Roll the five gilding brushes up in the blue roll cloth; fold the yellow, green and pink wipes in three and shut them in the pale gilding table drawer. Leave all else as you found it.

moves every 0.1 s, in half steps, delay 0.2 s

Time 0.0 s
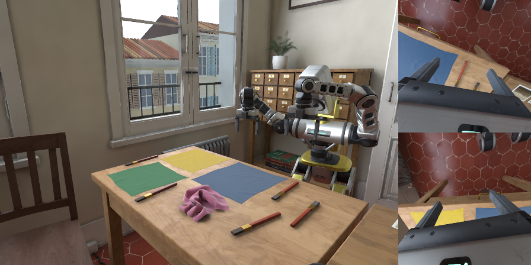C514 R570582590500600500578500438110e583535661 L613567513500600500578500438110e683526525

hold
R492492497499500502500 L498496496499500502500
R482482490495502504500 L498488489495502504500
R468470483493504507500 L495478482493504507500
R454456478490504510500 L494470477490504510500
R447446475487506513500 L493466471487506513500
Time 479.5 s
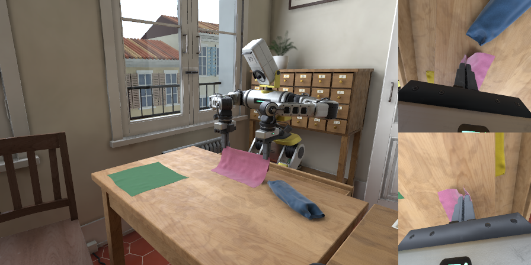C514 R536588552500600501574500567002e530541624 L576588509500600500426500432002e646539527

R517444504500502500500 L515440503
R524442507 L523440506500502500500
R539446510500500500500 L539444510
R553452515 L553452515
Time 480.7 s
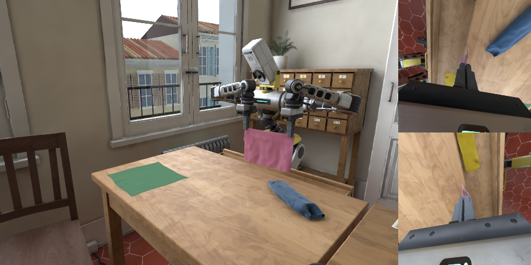C514 R567570564499600500574501567002e531529624 L607569520499600499426499433002e676536532

R557538534 L555538533
R548544528 L548544528
R537550523 L537548523
R526554518 L526552518
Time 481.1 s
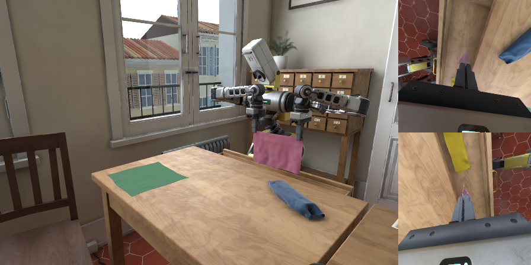C514 R579578571499600500574501567002e531532624 L620577527500600500426499433002e689540539

R520560514 L520560514
R516564511 L516564511
R513562509 L513564509
R508558506 L508558506
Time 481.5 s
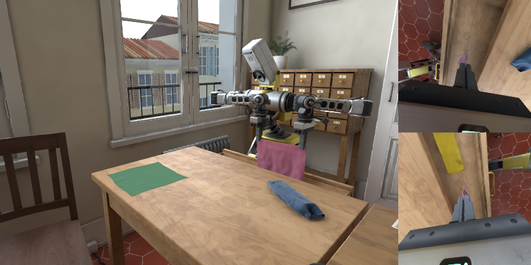C514 R584591574499600500574500567002e531539623 L625590531500600500426500433002e695542543

R503548502 L503546502
R502534501 L502532501
R500516500 L500516500
hold
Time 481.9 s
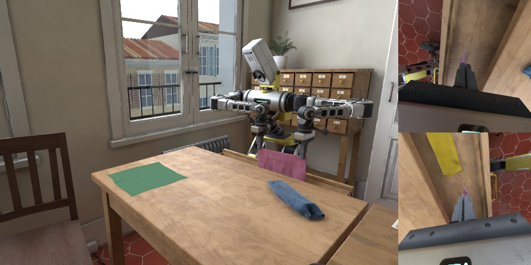C514 R585602575500600500574500567002e531545623 L626601532500600500426500433002e697543545

hold
L501500498
hold
L500500500
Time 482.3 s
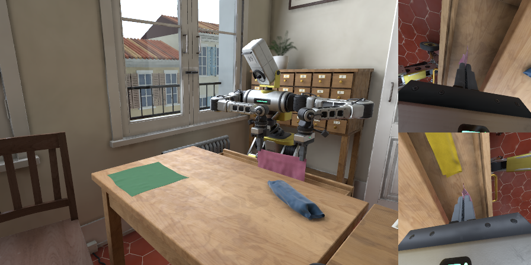C514 R586603575500600500574500567002e531545623 L626601531500600500426500433002e697543545

R500502500 L500502500
R500508500 L500508500
R498518499499500502500 L498518499499500502500
R497528498498500503500 L497528498498500503500
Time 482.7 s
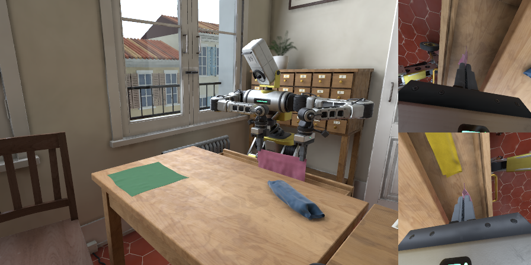C514 R586603575500600500574500567002e531545623 L626602531500600500426500433002e697543545

R496536495495500504500 L495534497495500504500
R493538493494500505500 L493538493494500505500
R488538489493500507500 L488538489493500507500
R481536482492500509500 L481536482490500510500
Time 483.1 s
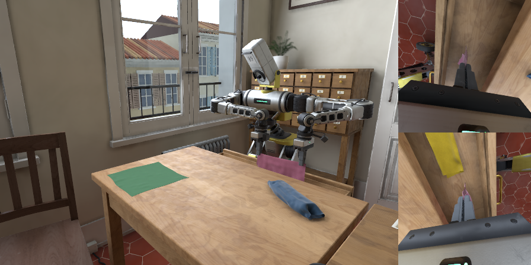C514 R584611574497600497574505567002e532548622 L625609530497600497426496433002e697543544

R474534477490500510500 L474534477489500512500
R471534475489500512500 L473532476489500512500
R471534475488500514500 L473534476488500514500
R473532476488500514500 L474534475487500515500
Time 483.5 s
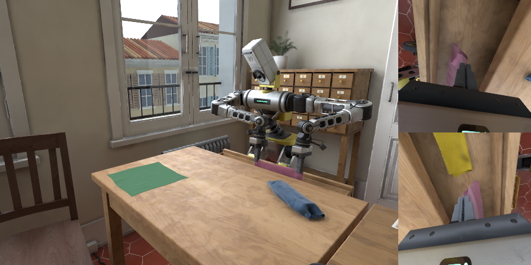C514 R579619570489599490573515566002e533551622 L620617526489599490427485434002e694544543

R476532479487500515500 L474534477487500515500
R476534479485500514500 L474534477487500515500
R476534479485500514500 L477532477487500515500
R478530480489500512500 L479530481489500512500
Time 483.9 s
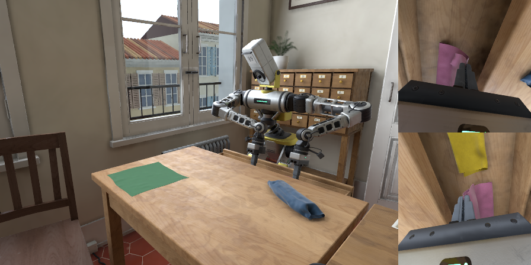C514 R574626564478596480571529564002e534553622 L614625521478595480429470436002e692546541

R481526482494500508500 L480526484493500507500
R485520487497500505500 L485518487495500504500
R490514490495500504500 L490512490497500505500
L496508495e496496495
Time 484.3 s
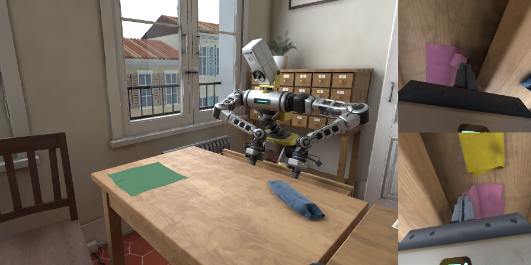C514 R569632561472593475569538562002e536556621 L609631517472593474431462438002e689548539

R498502499
hold
hold
hold
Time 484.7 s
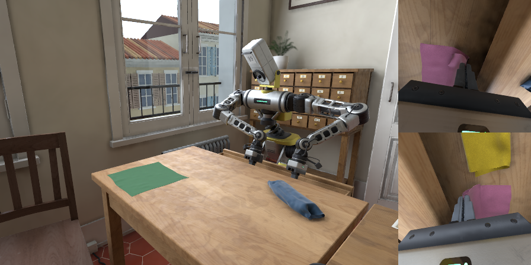C514 R569633560471592474568539561002e536557621 L609632516471592474432461438002e688547539

R505496503504500498500 L504494505502500497500
R509492508505500496500 L510490510503500495500
R514492512506500492500 L515490513505500493500
R519496515508500491500 L520494516508500491500
R522506520510500490500 L522504520511500488500
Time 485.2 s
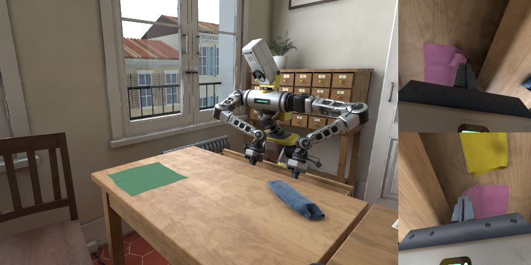C514 R570632561473593476569536562002e535556621 L610630518473593475431464438002e689546539

R526512523511500488500 L524512521511500488500
R522518520511500488500 L522520520511500488500
R518520517508500491500 L522522518510500490500
R510514510505500493500 L512514511
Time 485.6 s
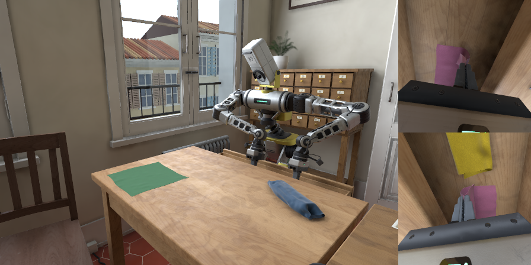C514 R575633565481597483572525565002e535559622 L615631522481597483428474435002e690546540

R504506505
L500500500
R500500500
hold
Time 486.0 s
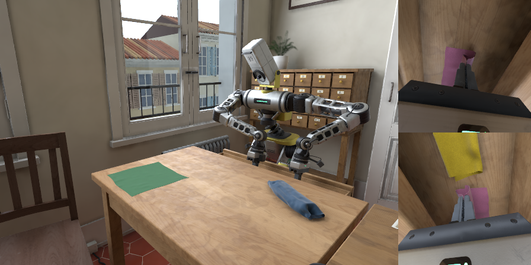C514 R577636567485598486573521565002e535560622 L618634524484598486428479434002e690547539

R503504502503500499500 L503506502501500498500
R510516510505500496500 L510518510505500493500
R517524514508500491500 L514528515510500490500
R516526516512500486500 L518530517512500486500
R516524516514500483500 L519528515514500483500
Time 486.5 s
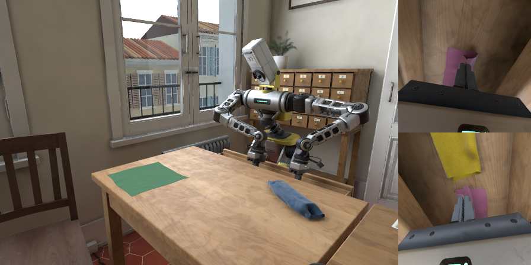C514 R579638569487598489573517566002e536563623 L619637525487598488427483434002e688547539

R518526517515500481500 L519528515514500483500
R517524514514500483500 L516528516516500484500
R515520513513500485500e507514500 L514524515516500484500
R512516511512500486500 L512520511512500486500
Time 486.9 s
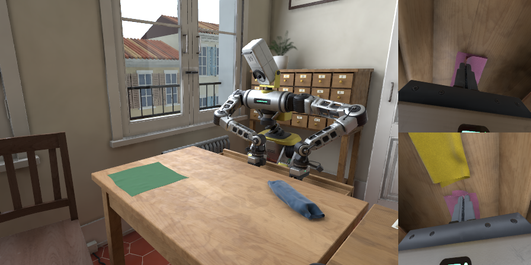C514 R582644572500600500574501567002e537568624 L623643529499600499426499433002e683550536

R509512508510500490500 L510514507507500490500
R505508506506500495500 L507508505505500493500
hold
hold
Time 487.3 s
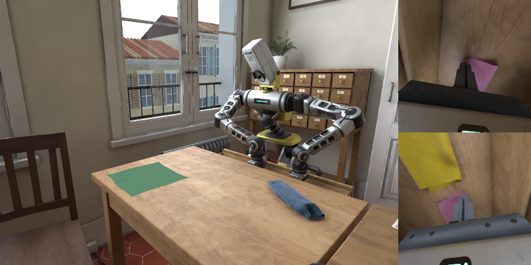C514 R585647574508599508574489567002e538570624 L625647531508599507426511433002e680551534

hold
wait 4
R498502499500500500526 L500502500500500500526
hold
hold
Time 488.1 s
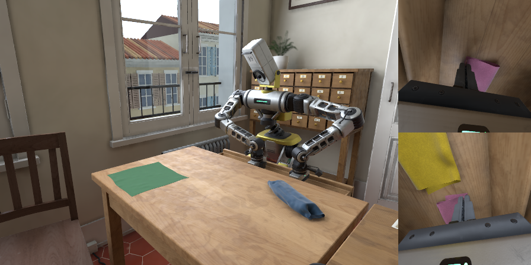C514 R585647574509599508574488567006e538570624 L625647531509599508426511433007e679551534

hold
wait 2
R502498501 L502498501
R503496502 L503496502
R504490505 L503490502
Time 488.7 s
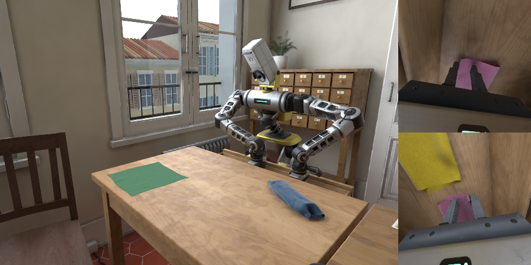C514 R585647574509599508574488566028e538570624 L625647531509599508426512433028e680551534

R504482505 L502482504
R503470502499500502500 L502470504
R501454498497500505500 L500454500498500503500
R498438496494500505500 L498438496494500508500
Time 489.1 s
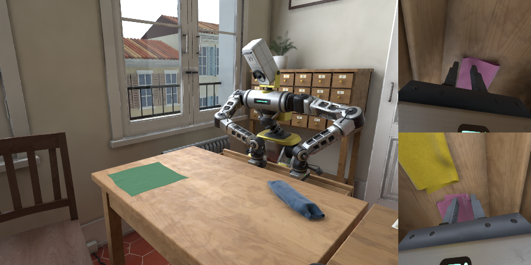C514 R585644575508599508574488566028e537568624 L626644532509599508426511433028e682550535

R493424493493500507500 L493424493492500509500
R490412490493500510500e486442493 L490412490493500507500
R486404488494500508500 L486404488493500507500
R485404487495500507500 L485406487495500507500
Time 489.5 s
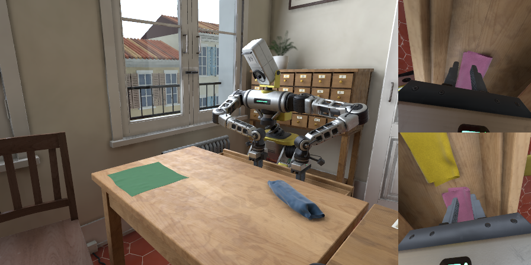C514 R584629574503600503574495567028e533558623 L625629531503600503426504433028e690546540

R483412486 L485414487
R485428487 L485428487
R485446487 L485446487
R488466489 L488464489
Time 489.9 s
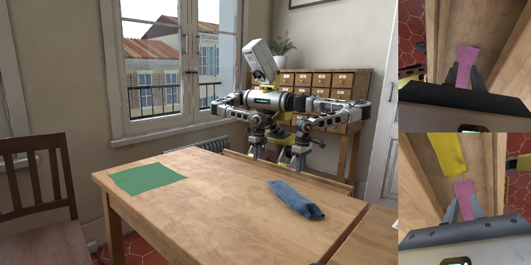C514 R581609571499600500574501567028e531548623 L622609528499600500426499433028e692543541

R495484494 L495484494
hold
hold
hold
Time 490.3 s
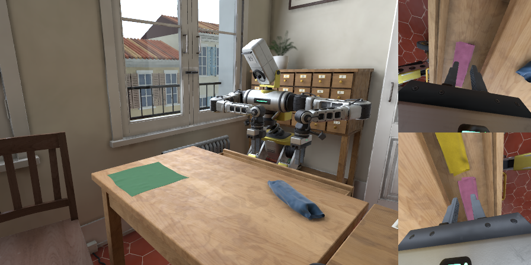C514 R579603569500600500574500567028e531546623 L620603526500600500426500433028e691543540

hold
R480496501496500502500 L480496501496500502500
R456492504494500505500 L457492499494502505500
R431488506493500507500 L436486497493502510500
R415484504490500510503e457476538 L422484497491502513503
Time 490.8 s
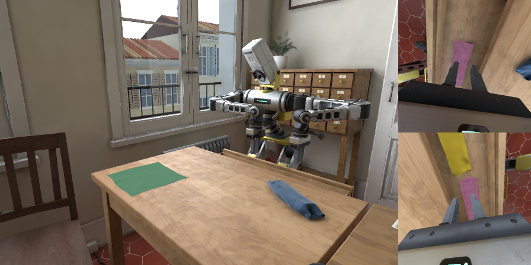C514 R574602570497600498574503567028e528545625 L615602526498600498425497433028e688543538

R403484504488500514500 L410484497488504514500
R397484505488500514500 L403484496487504515500
R394486502488500514500 L400486497487504515500
R395486501487500515500 L401488495487504515500
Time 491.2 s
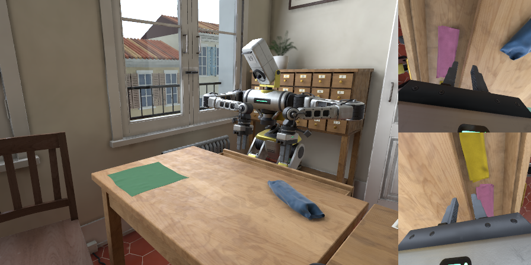C514 R554598571489599489573516566031e518541635 L596598525487599490425484436031e675543532

R398490500487500515500 L400490494487504515500
R399492499488500514500 L400490494486504517500
R397494497488500514503e476490542 L400492494488504518503
R399494496487500515500e487490523 L400494494489504516500e426472495
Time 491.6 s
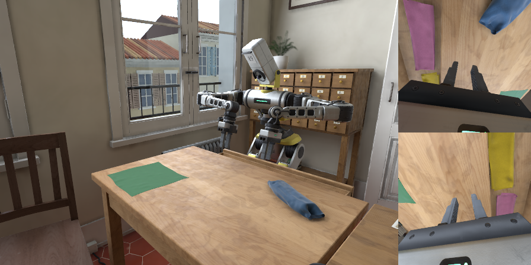C514 R531596570478595480571530564031e510539645 L574596524476595480426469441031e659544528

R400494494487500515500 L398496493486504517500e423472498
R400498494484500516500 L396494492485504519500e430492503
R399502491484500516500 L395502494486504520500
R398502490486500517500 L392502491486504520500
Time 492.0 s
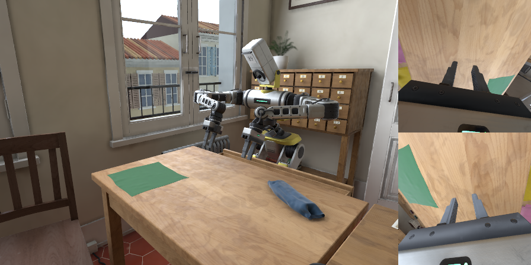C514 R508595569467590470567544560034e506538654 L551595522463589472429454447034e643540527

R398502490486500517500 L391502493485506521500
R399508491486500517503 L391506493487506523503
R400508490484500516500e493512514 L392508491487504523500
R403510486484500516500 L393508490485504521500
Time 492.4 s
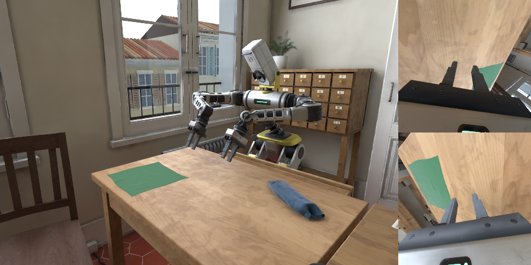C514 R486596567457581461560558555036e503542659 L527596521449579466435439455036e626545530

R404512485486500517500 L396512489485504521500
R414516484487500515500 L406514489486504520500
R447508488490500510500 L442508492e462532527
L481502496497502505500e492540512
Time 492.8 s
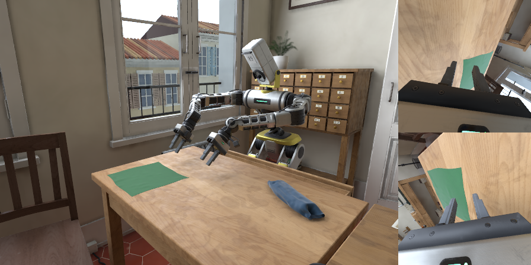C514 R465599563448571453553570548037e503546660 L504598518437567460444425464037e610550538

Le507546505
Le505544506
Le502546511
Le500544514
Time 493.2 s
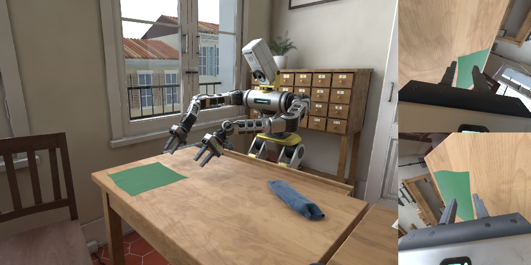C514 R463599563447569452551572547037e504547659 L502599518435565460445424465037e609559540

Le499542516
Le498540518
Le495540521
Le493538524
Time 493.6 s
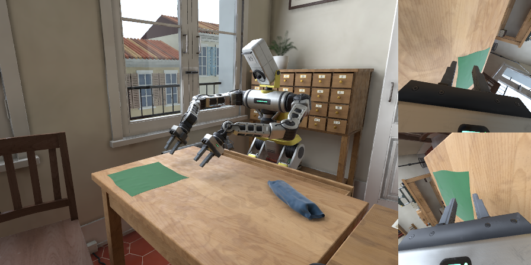C514 R463599563447569452551572547037e504547659 L502599518435565460445424465037e609569544

R492502497499500502500 L491502499499500502500e488532528
R460510487493500507500 L456508494493502510500e466514535
R433518481489500512500 L424518487490502515500
R433526481490500510500 L423524486492502512500
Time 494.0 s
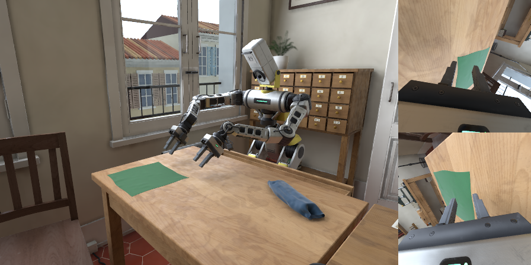C514 R459600561445567450549574545037e504548658 L498599517433562459448422467037e605575550

R449526482494500505500 L437526489494502508500
R464526485 L456524489
R475524487 L471522492
R486516493 L485514497
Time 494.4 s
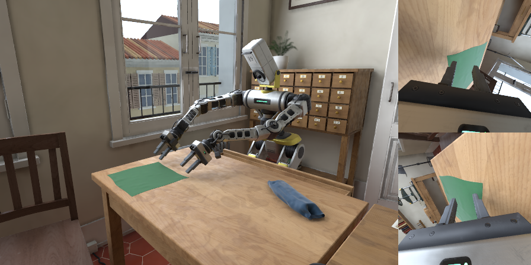C514 R447605557442562447546579541037e508554650 L484605514429556457452417471037e591567562

hold
hold
hold
hold
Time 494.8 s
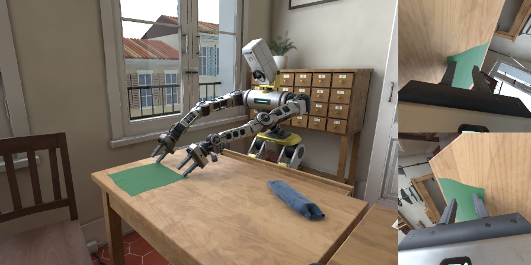C514 R446607556442562447546579541037e510556648 L482607514429556457452417471037e585562567

hold
L500502500
R500506500 L500506500
R500510500 L502508501
R501512498 L502508501
R500512500 L503510499
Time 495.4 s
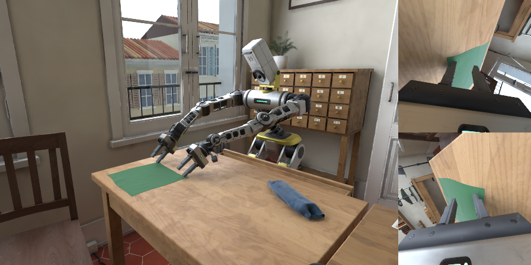C514 R445608557442562447546579541037e510556647 L482608514429556457452417471037e585561568

hold
hold
L503508499
R505510503 L505508503
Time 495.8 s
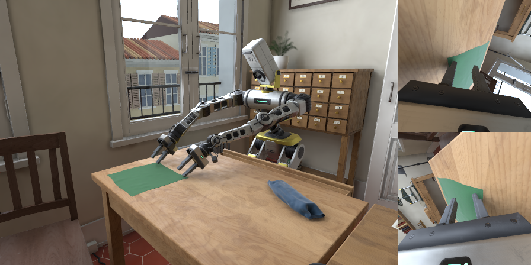C514 R445608556442561447545579541036e510557647 L482608514428555457453417472036e585562568

R510512507 L512508508
R516510511 L519510511
R520510516 L523510513
R524512519 L526508515
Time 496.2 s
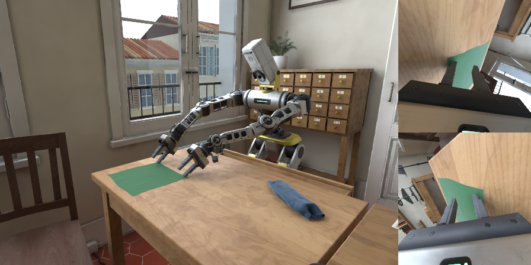C514 R447608557441561447545579541036e509556650 L484608516429555457453417471036e591569562

R525512520 L529508518
R527512521 L529510518
R525512520 L526508518
R522512518 L521508515
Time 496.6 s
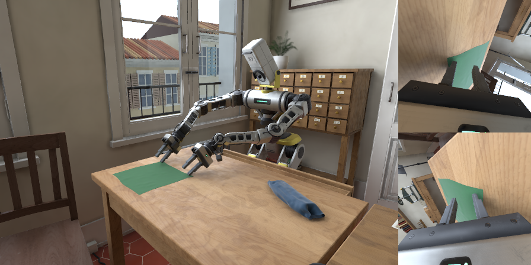C514 R452608561441561446545579541036e505556657 L489608519429555457453417471036e600577557

R515512513 L516508511
R509512508
hold
hold
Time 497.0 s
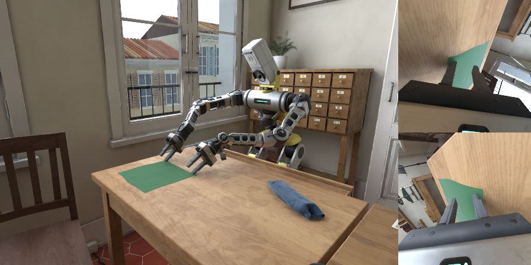C514 R456608564441561446545579541036e504555661 L493608522429555457453417471036e604580555

L503508499
R509512508 L511508505
R520512516 L523508513
R532512524 L533510523
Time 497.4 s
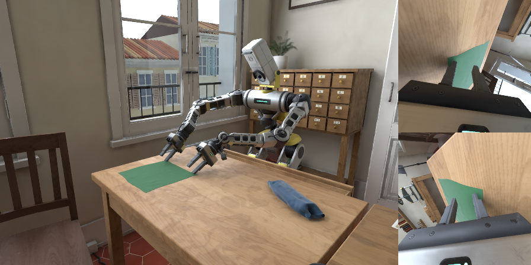C514 R456608564441561446545579541036e504555661 L494608523428555457453417471036e605580555

R542514531 L543510529
R549514538 L553508536
R554514542 L558508540
R557514541 L558510540
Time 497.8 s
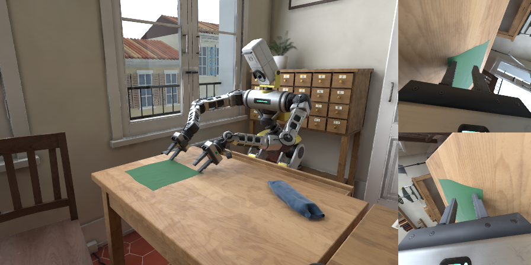C514 R465608570441561446545580541035e502556669 L503608529428555457453416471036e614586552

R557514541 L558510540
R557514544 L558508542
R557514544 L560508544
R558514542 L559508541
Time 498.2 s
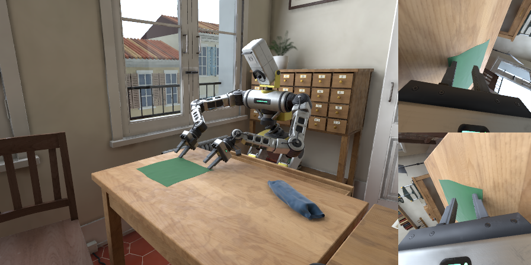C514 R477608579441560446545580540035e501557678 L515608538428555457453416471036e624592551

R558514542 L559508541
R557514544 L558508542
R555514543 L558508542
R553514539 L556508539
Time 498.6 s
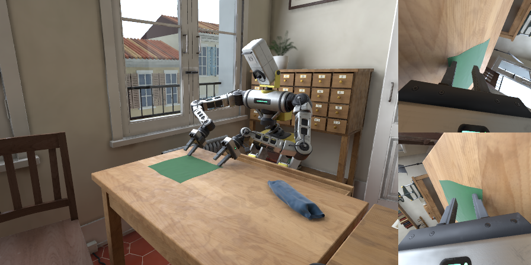C514 R489608588441560446545580540035e501558685 L528608547428555457453416471036e634596551

R548514536 L549508534
R538512529 L538508526
R527512521 L527508521
R517512514 L516508511
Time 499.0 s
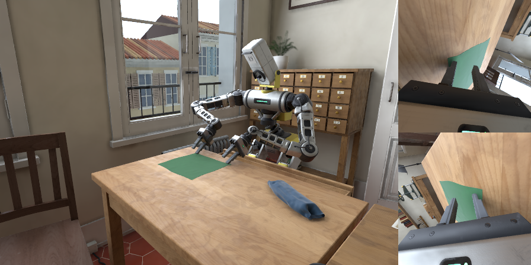C514 R498608595441560446545580540035e501560689 L538608555428555457453416471036e641598552

hold
hold
R502496504 L502492501
R501482503505500496500 L502478501502498494500
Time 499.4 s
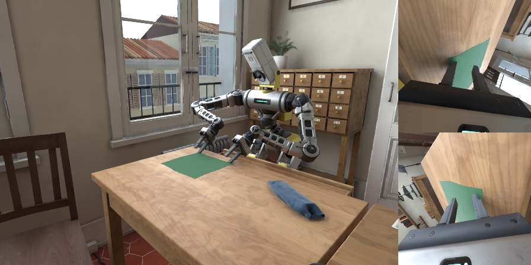C514 R500608596441560446545580540035e502560689 L540608556428555457453416471036e643598553

R496478499510500490500 L497476498507496486500
R495486497518500481500 L495486494515494479500
R491494492521500476500 L491492489518494474500
R489496488523500474500 L487496484520492470500
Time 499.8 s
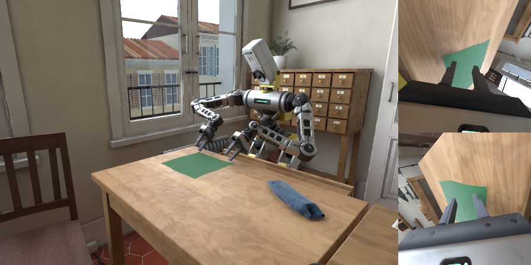C514 R500605596446569452551572547037e501556688 L539604556436564459446423465037e636596552

R485498487523500474500 L481498482522492469500
R485498487523500474500 L479500481522492469503
R486500488523500474500 L484502481520492470500
R488504489523500474500e500482461 L486504485520494470500
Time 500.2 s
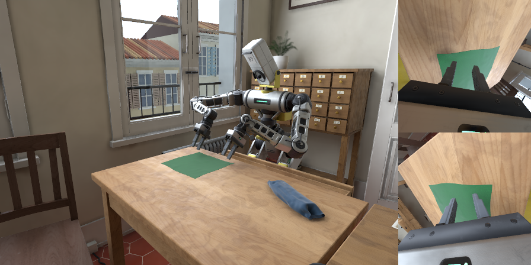C514 R497604594462585465563552557037e500552682 L536604552455583468433445451038e622591551

R488506489524500475500 L489504488522494471500
R490506490523500477500 L491506489522494471500
R490508493521500476500 L491508489522494471500
R490508493521500476500 L491508492522494471500
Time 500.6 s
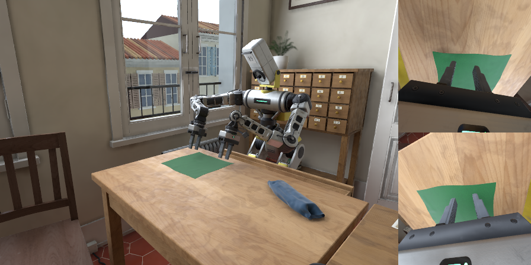C514 R494605591479596482571528565037e500549673 L533605549476595481426470440040e611584552

R492508494520500478500 L494508491520494475500
R495508494518500481500 L494508491516494480500
R495506497513500485500 L495508494513496485500
R497506498510500490500 L497506498510498490500
